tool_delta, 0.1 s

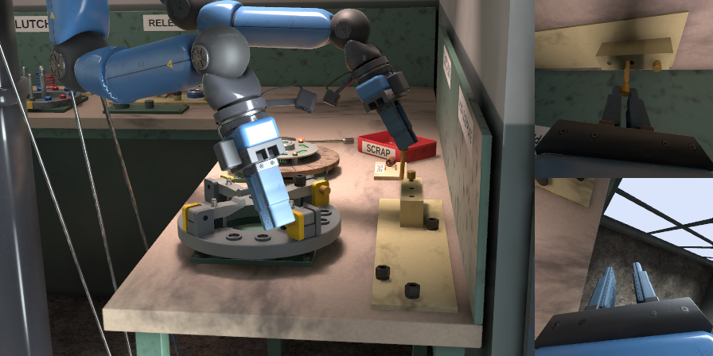R 3 353 1042, 30 91 -30, 30 -39 -87, 30. L 239 364 1486, 43 85 -29, 47 7 88, 14. Base. Camera 511, -1 28 96, 100 2 0

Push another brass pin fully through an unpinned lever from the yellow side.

R500500500 L536491485510519481486 B500500500
